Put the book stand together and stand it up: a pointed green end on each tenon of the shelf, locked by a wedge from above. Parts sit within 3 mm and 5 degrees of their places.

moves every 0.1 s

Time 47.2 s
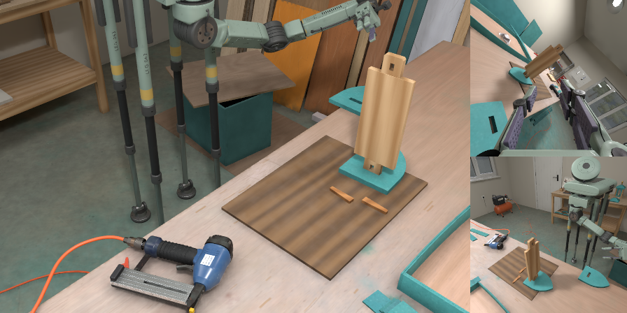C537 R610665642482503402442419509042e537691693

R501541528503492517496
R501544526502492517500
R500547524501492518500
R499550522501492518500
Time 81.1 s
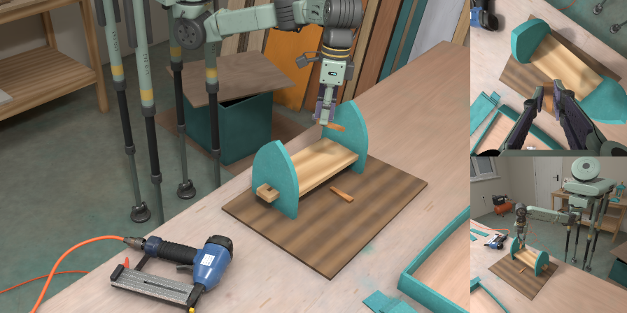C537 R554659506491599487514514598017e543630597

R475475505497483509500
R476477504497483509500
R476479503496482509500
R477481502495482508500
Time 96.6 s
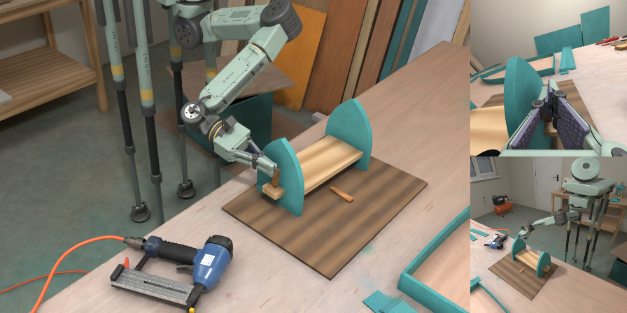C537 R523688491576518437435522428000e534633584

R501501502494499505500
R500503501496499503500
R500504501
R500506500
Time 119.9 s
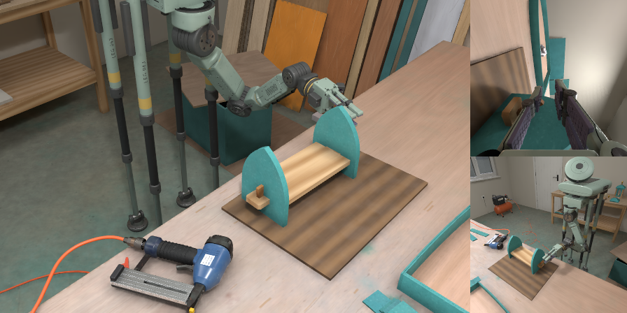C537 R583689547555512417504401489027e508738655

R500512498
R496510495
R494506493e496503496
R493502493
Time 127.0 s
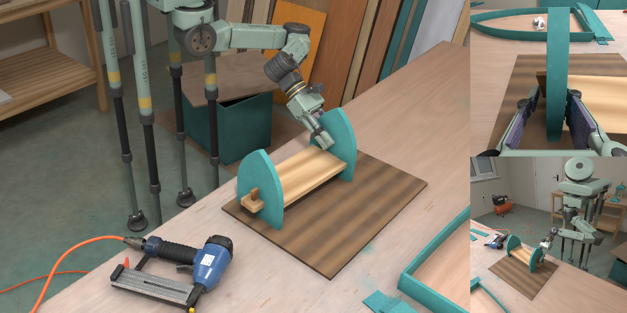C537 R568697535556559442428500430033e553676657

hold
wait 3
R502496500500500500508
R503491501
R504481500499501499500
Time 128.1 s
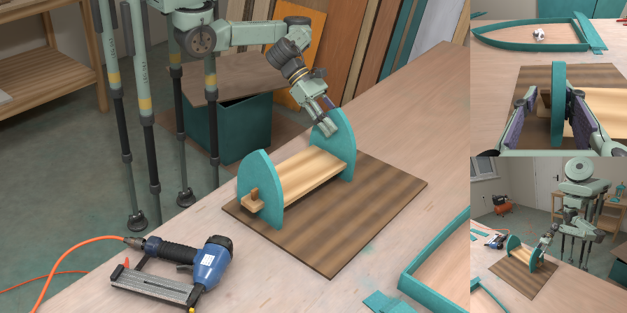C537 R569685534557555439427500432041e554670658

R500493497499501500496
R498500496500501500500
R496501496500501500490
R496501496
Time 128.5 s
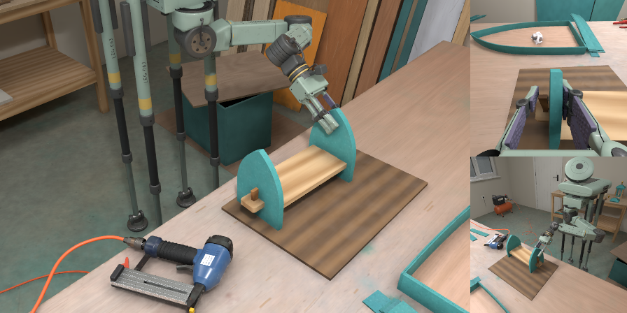C537 R569682533556554438426500433034e555669656

R497501497
hold
R499500500
R499500500500500500492
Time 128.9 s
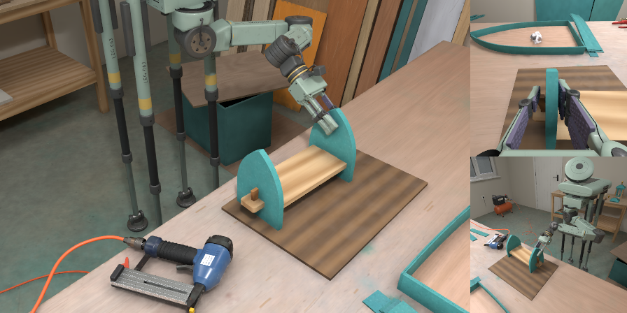C537 R568682532556554438426500433030e555669655

R500500500
hold
hold
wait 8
R500502500
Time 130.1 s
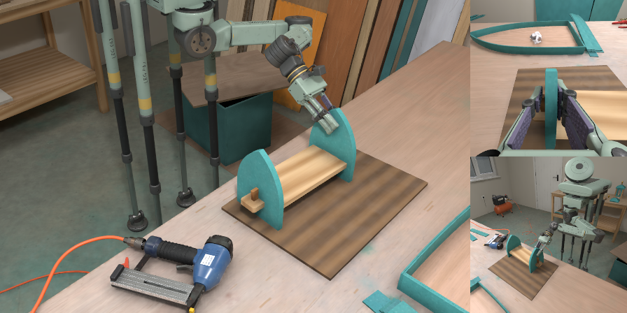C537 R568682532556554438426500433022e555669655

R500504499
R500506499
R501506499500501500500
R501505499
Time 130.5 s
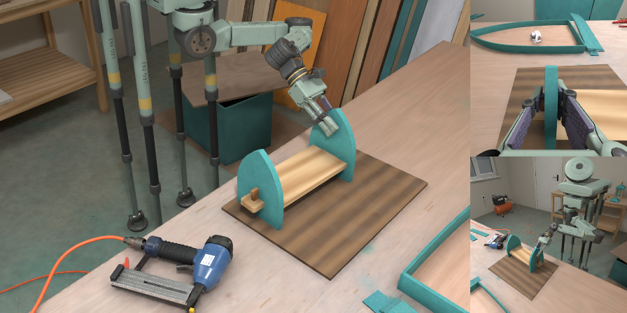C537 R568684531556554438426500433022e555670656

R500505500
R499505501
R499506501
R499508501
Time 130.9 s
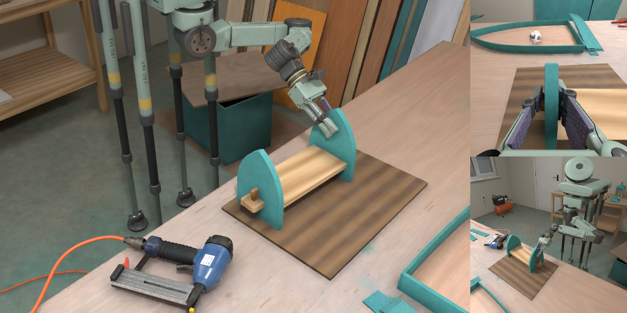C537 R568685532556554437425500434022e555671656

R499509500
R498509500
R499509500
R500510500
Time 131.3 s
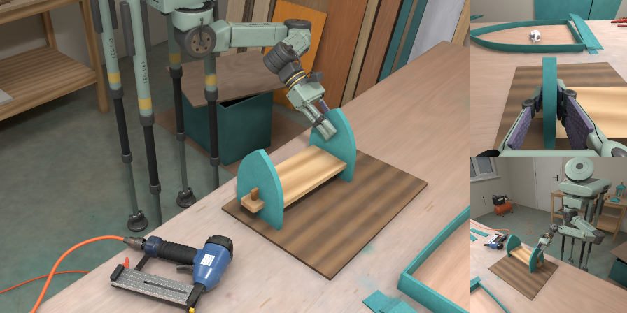C537 R567687532556553437425500434022e554673656

R501510500
R500510500
R500510500
R500511500
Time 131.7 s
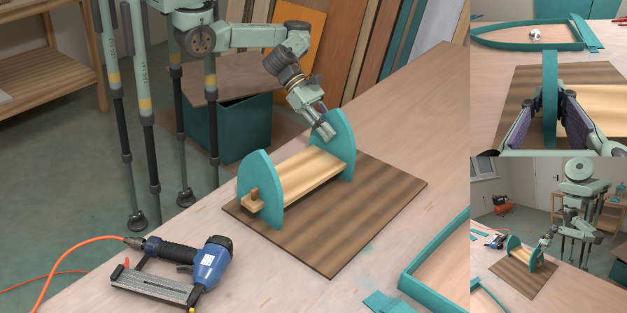C537 R567689532556553437425500434021e554674657

R500511500
R500510500
R500510499
R500511499
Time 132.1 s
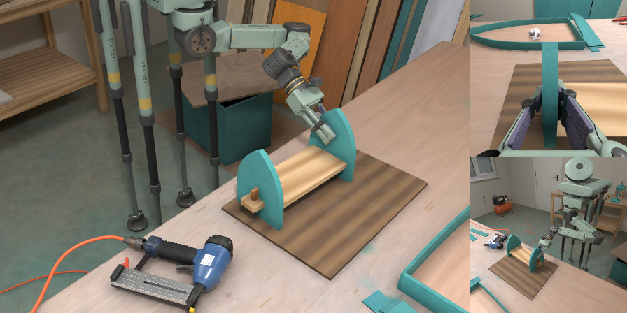C537 R567691532556553437425501434021e554676657

R500511500
R500511500
hold
hold
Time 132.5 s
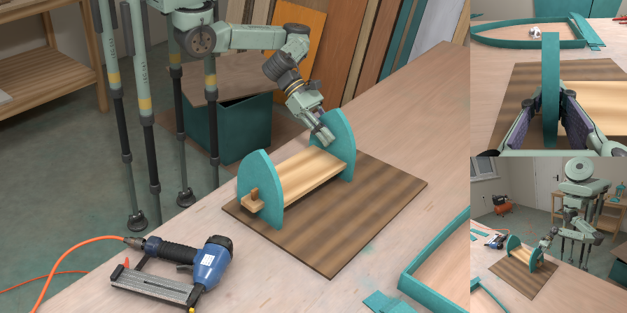C537 R567693532557553437425501434021e553677657

hold
R500508499
R500510499
hold
hold
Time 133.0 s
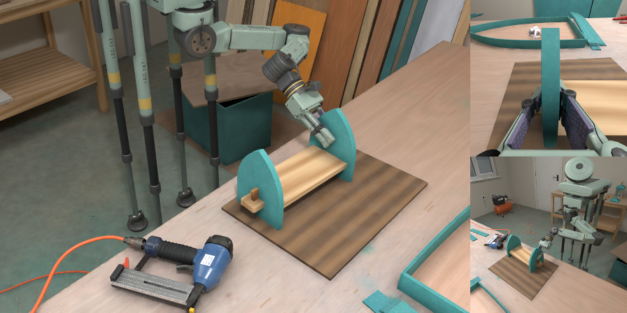C537 R567694532557553437425501434021e553678657

hold
R500501500
R500496500501500502511
R500492501e501489498
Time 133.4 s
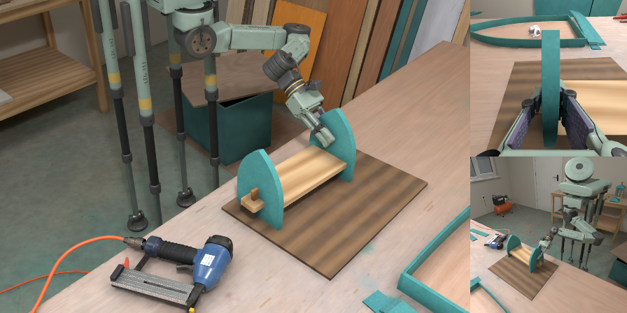C537 R567693532556554437425500434024e554677657

R500490502501499501525
R500492505501498501500
R502494506502498502527
R503495507502498502500
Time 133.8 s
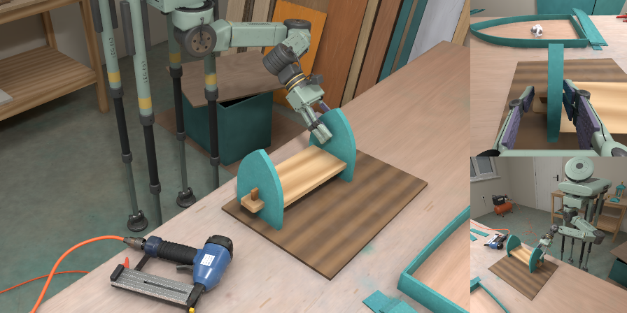C537 R567689534556557440427500432056e554673657

R504496507502497502522
R504498507502497502500
R504499506502497502512
R504499505
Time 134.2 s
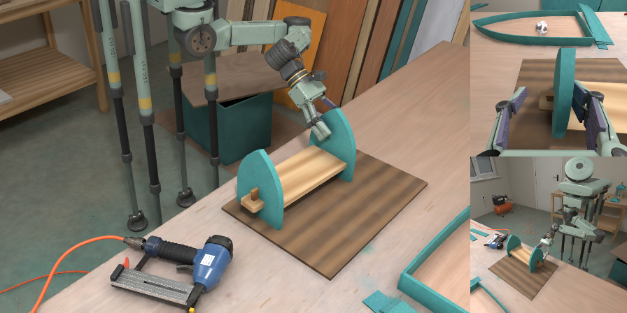C537 R569689537557560443430500429080e554671658

hold
R502500501501499500500
hold
R500500500
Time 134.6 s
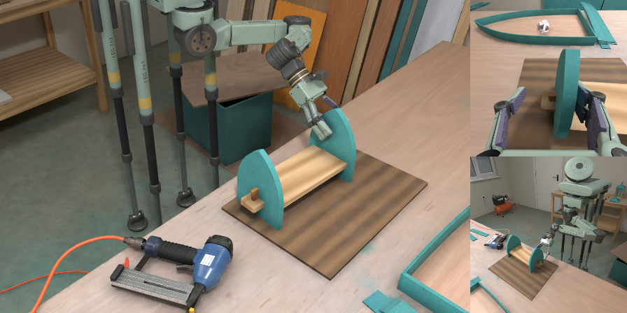C537 R569688537557560445430501428080e554670658

hold
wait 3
R497490503500500501504
R494478507501500503509
R492466510503500503500
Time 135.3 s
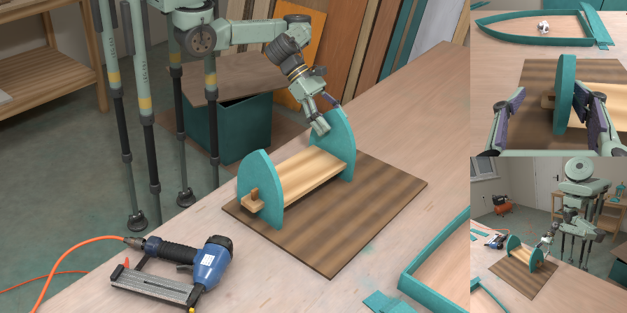C537 R568684539556561445430500428084e554667658

R492459511503501503511
R494453509502501502500
R498451507501501501506
R501452504
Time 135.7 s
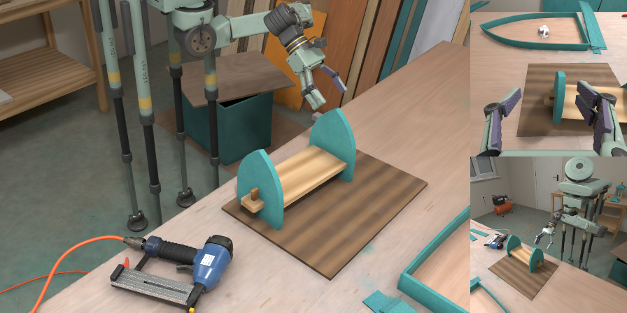C537 R566665543554565446429500429098e554656658

R503456503
R503464502499500500500
R502476502
R501488501
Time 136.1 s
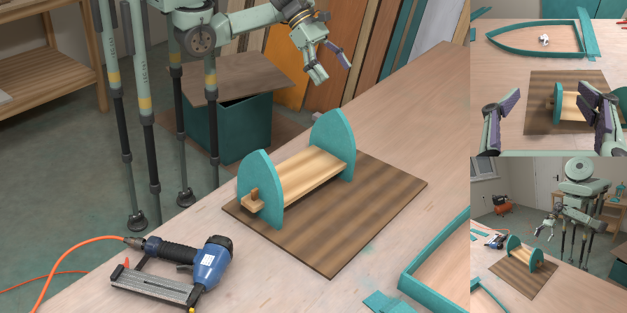C537 R566650544553565445429499430098e554648657

R500496500500500499503
R500500500
hold
hold
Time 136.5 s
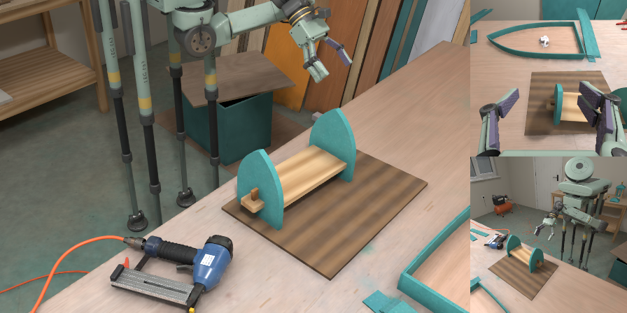C537 R567649544554564445429500430101e554647657

hold
hold
hold
hold
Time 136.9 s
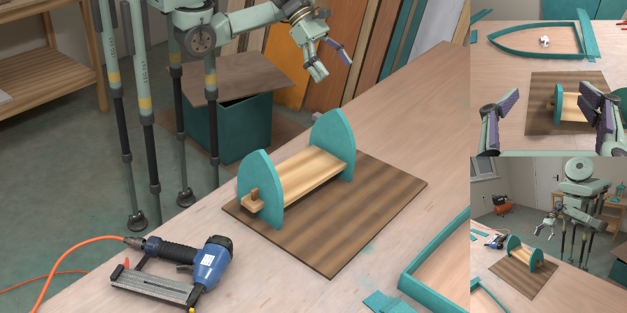C537 R567649544554564445429500430101e554648657

hold
hold
hold
hold
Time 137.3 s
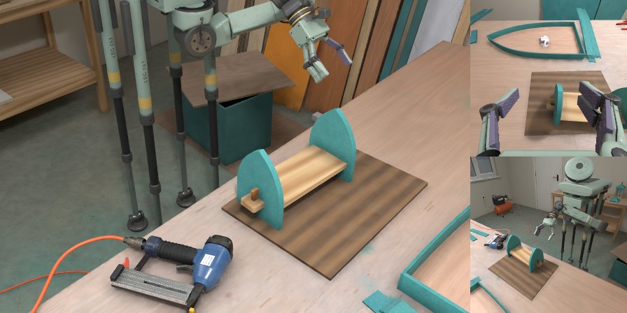C537 R567649544554564445429500430101e554648657

done
